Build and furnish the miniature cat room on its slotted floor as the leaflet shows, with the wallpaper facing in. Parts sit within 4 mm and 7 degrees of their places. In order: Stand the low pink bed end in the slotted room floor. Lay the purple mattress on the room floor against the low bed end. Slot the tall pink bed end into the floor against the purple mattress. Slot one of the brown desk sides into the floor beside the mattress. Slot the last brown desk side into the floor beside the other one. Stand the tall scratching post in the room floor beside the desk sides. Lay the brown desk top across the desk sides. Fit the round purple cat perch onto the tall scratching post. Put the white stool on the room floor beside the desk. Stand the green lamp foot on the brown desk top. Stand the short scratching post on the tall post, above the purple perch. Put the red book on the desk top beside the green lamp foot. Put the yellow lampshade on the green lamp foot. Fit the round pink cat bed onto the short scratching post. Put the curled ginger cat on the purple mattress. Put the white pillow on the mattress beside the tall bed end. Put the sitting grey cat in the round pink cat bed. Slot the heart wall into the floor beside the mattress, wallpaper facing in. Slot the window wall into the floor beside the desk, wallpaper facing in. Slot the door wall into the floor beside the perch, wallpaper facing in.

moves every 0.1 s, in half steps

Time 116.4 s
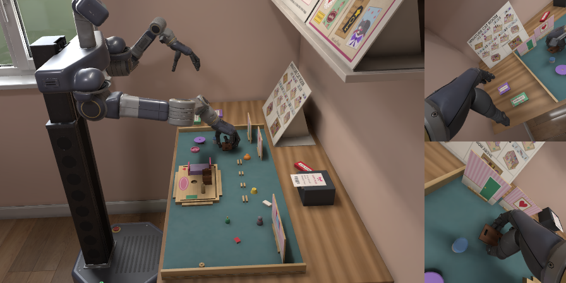C530 R506716622500600500600500501042t515518624i524574626m506574626r490540566l479539560e466640547 L461653700500600499400500498096t515512623i521394624m504394625r487393622l472396602e384651732

Rt500501500i500499500m500499500
Rt501505499i500498499m500498499r500500499l500500499
Rt501508499i500498499m500498499r500500497l501500497
Ri500496499m500496499
R499494499r500500497
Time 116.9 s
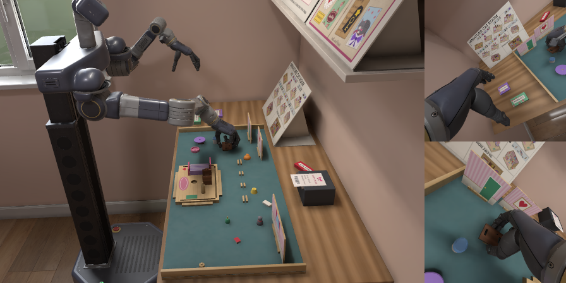C530 R506716622500600500600500501041t515519624i524574625m507574625r491540563l479539557e466640547 L461653700500600499400500498096t515512623i521394624m504394625r487393622l472396602e384651732

R499484499t500507499r500500497l501500497
R499472499i499496500
R499460499r499500497
R499442499l500501498e502466493
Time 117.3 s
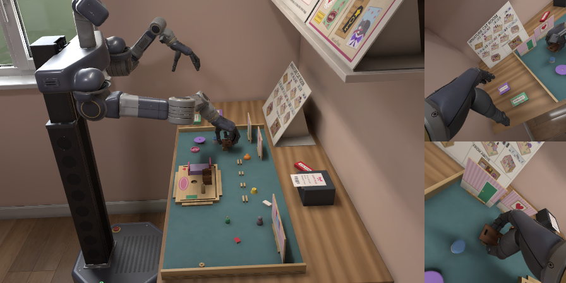C530 R506711622500600500600500501041t515519624i524574625m507574625r491540560l480539554e466637546 L461653700500600499400500498096t515512623i521394624m504394625r487393622l472396602e384651732

R497422497e502452490
R499414499r500501498e500454494
R497416497e499458496
R499428499r500501499l500501499
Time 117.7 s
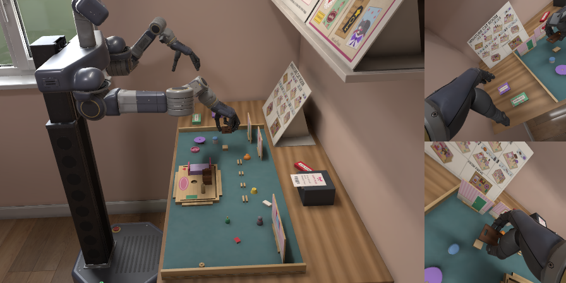C530 R506694622500600500600500501040t515519624i523574626m507574625r490541558l479540553e466627544 L461653700500600499400500498096t515512623i521394624m504394625r487393622l472396602e383651731

R499448499
R499464499
R497480497r500501499
R499490499
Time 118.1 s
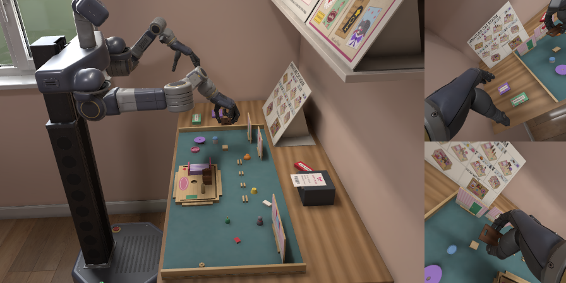C530 R506685622500600500600500501040t515519624i523574626m507574625r490541558l479541552e465624544 L461653700500600499400500498096t515512623i521394624m504394625r487393622l472396602e384651732

hold
hold
hold
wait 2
R493502484
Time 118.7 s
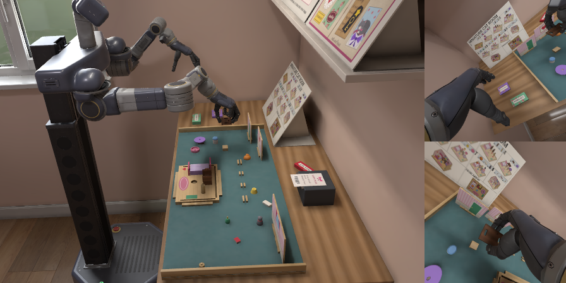C530 R506685621500600500600500501040t515519624i523574626m507574625r490542557l479541552e465623544 L461653700500600499400500498096t515512623i521394624m504394625r487393622l472396602e384651732

R488506470
R481510449e490494452
R475516427e483496433
R469520413e476502420
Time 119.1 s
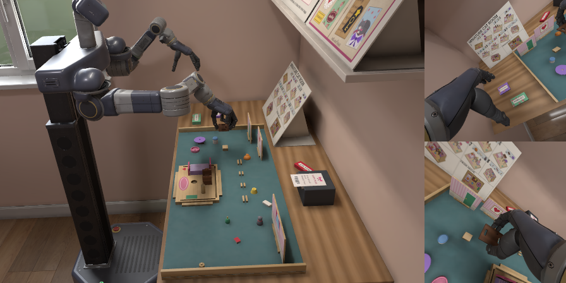C530 R502688609500600500600500501040t515519624i523574626m507574625r490542557l479541552e463623534 L461653700500600499400500498096t515512623i521394624m504394625r487393622l472396602e384651732

R467522407e469504419
R468522406e462504417
R468522406e455502418
R468522406e448502420
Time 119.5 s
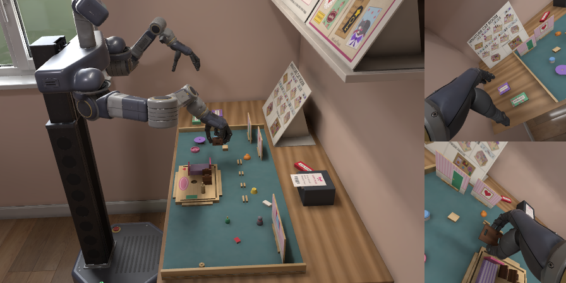C530 R496693589500600500600500501040t515519624i523574626m507574625r490542557l479541552e455624515 L461653700500600499400500498096t515512623i521394624m504394625r487393622l472396602e383651731

R468522406e441504421
R468522406e435500426
R467522407e429500432
R470520410e424498435
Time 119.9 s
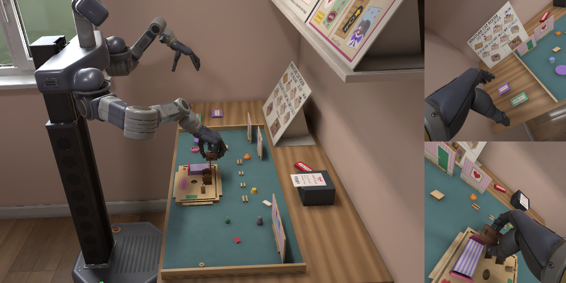C530 R489698569500600500600500501040t515519624i523574626m507574625r490542557l479541552e440624498 L461653700500600499400500498096t515512623i521394624m504394625r487393622l472396602e384651731

R471520417e425498445
R476516434499502501500e441498462
R483510456e460496475
R491504473e473496484
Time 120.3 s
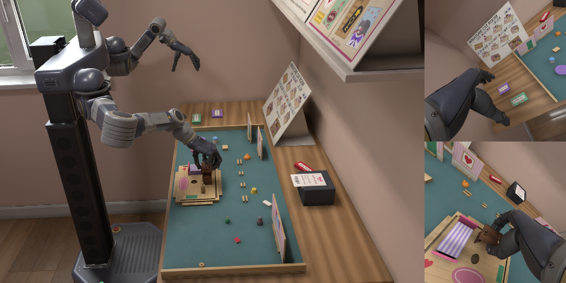C530 R485701556500600500600500500040t515519624i523574626m507574625r490542557l479541552e427623489 L461652700500600500400500498096t515512623i521394624m504394625r487393622l472396602e384651732

R495502486e486498491
R496502496e496496496
R497500497500500500500
hold
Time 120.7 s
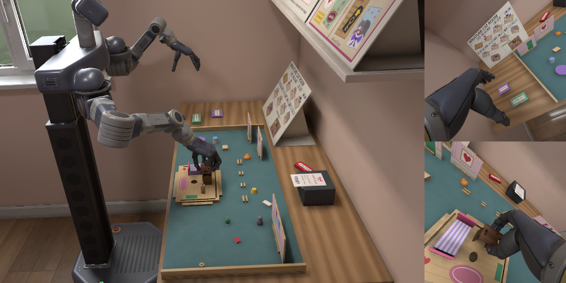C530 R484702555500600500600500501040t515519624i523574626m507574625r490542557l479541552e425623488 L461653700500600500400500498096t515512623i521394624m504394625r487393622l472396602e384651732

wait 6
R499500501
hold
hold
hold
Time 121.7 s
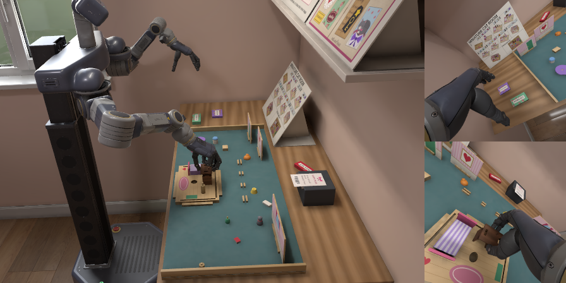C530 R484702555500600500600500500040t515519624i523574626m507574625r490542557l479541552e425623488 L461653700500600500400500498096t515512623i521394624m504394625r487393622l472396602e384651732

R497506506501498499500
R498512510501496499500
R500514508
R500512503
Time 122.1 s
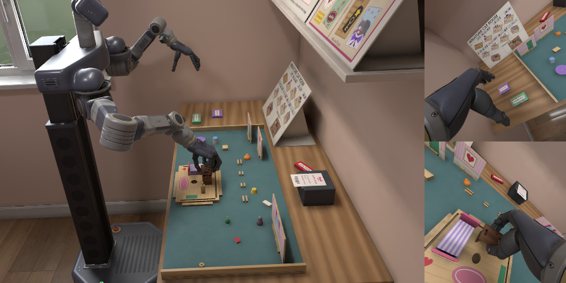C530 R485704557500600500600500502040t515519624i523574626m507574625r490542557l479541552e426625488 L461653700500600500400500498096t515512623i521394624m504394625r487393622l472396602e384651732

R500508497
R500506497
hold
R497502500
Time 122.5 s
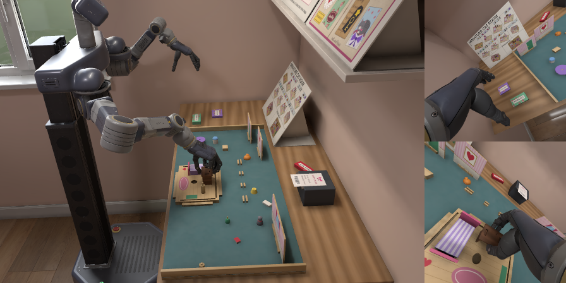C530 R485706556500600500600500502040t515519624i523574626m507574625r490542557l479541552e426627488 L461653700500600500400500498096t515512623i521394624m504394625r487393622l472396602e384651732

R497504500
R497506500
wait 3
Rt500504500i500498500m500498500
Rt500499500i500499500m500499500
Rt500498500i500502500m500502500
Rt500497500i500503500m500503500
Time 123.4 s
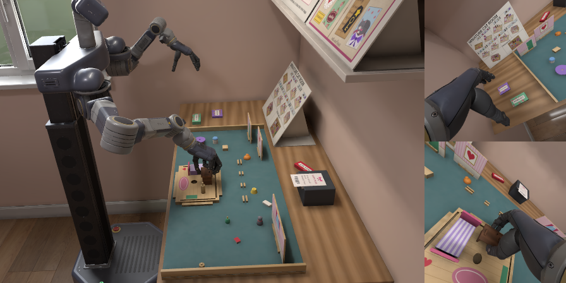C530 R485706557500600500600500502043t515517624i524574626m507574626r490542557l479541552e427628488 L461653700500600500400500498096t515512623i521394624m504394625r487393622l472396602e384651732

Rt500497500i500504500m500504500
Rt500493500i500509500m500508500r500500502l500500502
Rt500491500i500511500m500511500l500499502
Rr500499506l500499505
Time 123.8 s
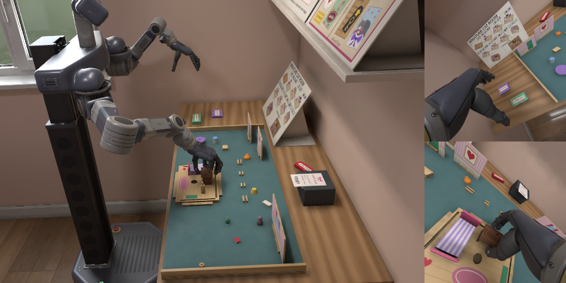C530 R485707557500600500600500502058t515511624i524583626m507583626r490542559l478541554e427628488 L461653700500600500400500498096t515512623i521394624m504394625r487393622l472396602e384651732

Rr500500504
Rr500500504
R499492499r500500502l500500502
R499480499r500500502
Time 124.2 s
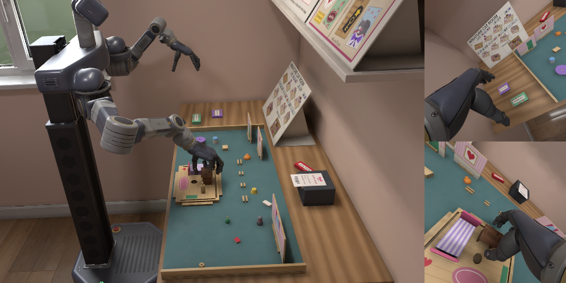C530 R485706557500600500600500502066t515506624i524587626m507588626r490541564l478540558e426627488 L461653700500600500400500498096t515512623i521394624m504394625r487393622l472396602e384651732

R497470503
R496464510500498500500r500499501l501500501e504466504
R495468530500496500500r500499501
R493482559500494500500
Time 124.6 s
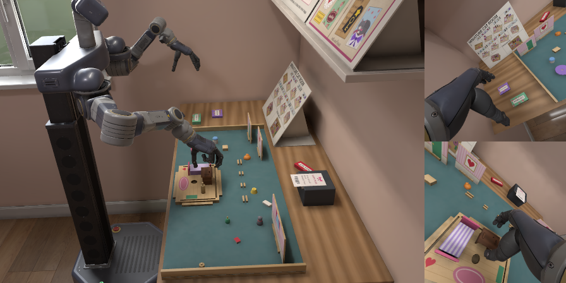C530 R484699559500600500600500504066t515506624i524587626m507588626r490541565l479540559e428622489 L461652700500600500400500498096t515512623i521394624m504394625r487393622l472396602e384651731

R491496583500494500500e571516545
R488506597500492500500e583522561
R486510602500490500500e582526568
R486512602500490500500e577532578
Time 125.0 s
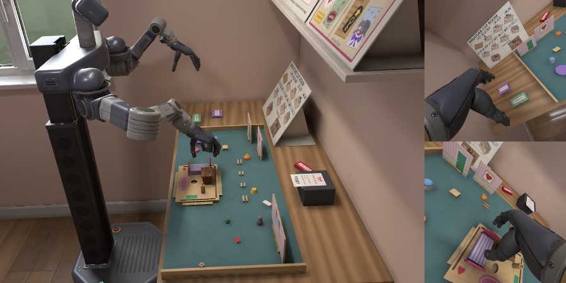C530 R482700580500600500600500510066t515506624i524587626m507588626r490540566l479540559e444626501 L461653700500600500400500498096t515512623i521394624m504394625r487393622l472396602e384651732

R486512602500492500500e573532585
R486512602500492500500e564526591
R486512602500490500500e554526595
R486512602500490500500e546522594
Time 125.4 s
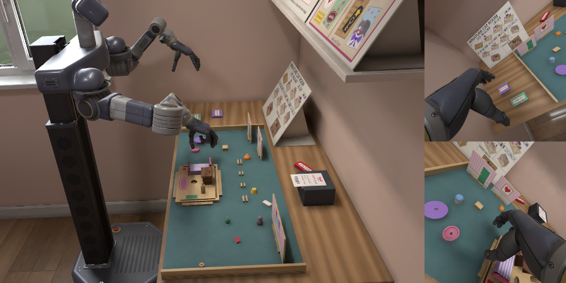C530 R480703602499600500599501516066t515506624i524587626m507588626r490540566l479540559e459633521 L461653700500600500400500498096t515512623i521394624m504394625r487393622l472396602e384651731

R485512600501492499500e537520597
R485512600501492499500e529520597
R488512597500492500500e520520594
R488512594500492500500e512522591
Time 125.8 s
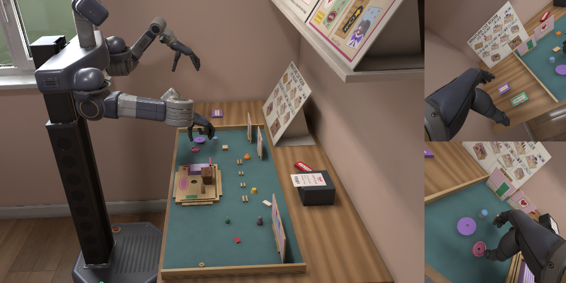C530 R477706624499600499597501522066t515506624i524587626m507588626r490540566l479540559e465637543 L461653700500600500400500498096t515512623i521394624m504394625r487393622l472396602e384651731

R487510582501492499500e505518578
R492506561501494499500e501508559
R495504538501496499500
R497500520
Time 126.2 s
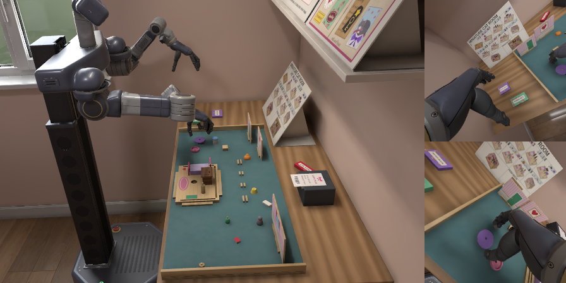C530 R475708639500600499596500527066t515506624i524587626m507588626r490540566l479540559e466639556 L461653700500600499400500498096t515512623i521394624m504394625r487393622l472396602e384651732

R497500508
hold
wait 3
R497498497
hold
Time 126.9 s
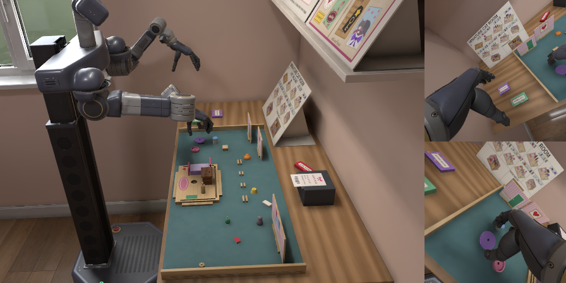C530 R475708640500600500596500527066t515506624i524587626m507588626r490540566l479540559e466640557 L461653700500600499400500498096t515512623i521394624m504394625r487393622l472396602e384651732

hold
hold
R499508493
R499520490
R499530490
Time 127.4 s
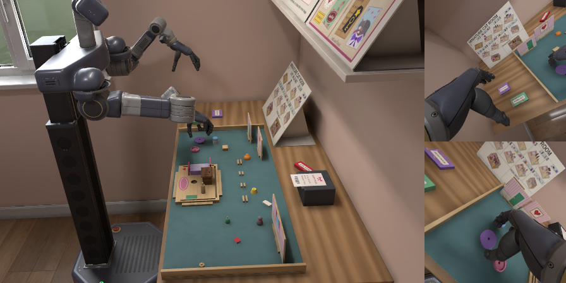C530 R475711639500600500596500527066t515506624i524587626m507588626r490540566l479540559e466641556 L461653700500600499400500498096t515512623i521394624m504394625r487393622l472396602e384651732

R499532493
R499528496e499510501
R499520499
R499510499
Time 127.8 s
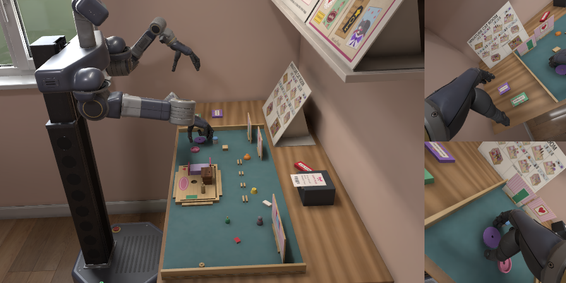C530 R475717639500600500596500527066t515506624i524587626m507588626r490540566l479540559e465644557 L461653700500600499400500498096t515512623i521394624m504394625r487393622l472396602e384651732

hold
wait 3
Rt500505500i500496500m500495500
hold
Rt500505500m500495500
